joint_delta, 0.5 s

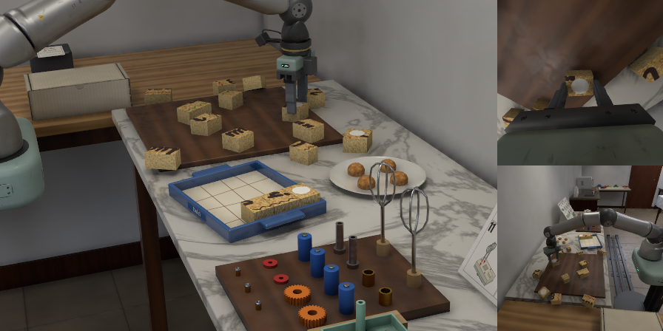R joints -21 63 -29 56 28 67 40, 722 91 848, 0 0 -100, 71 71 0, 48. Torso joints 487. Base. Camera 112 -1574 1441, 26 89 -38, 95 -30 -5

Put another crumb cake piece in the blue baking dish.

R500463490528496512515499 B500500500
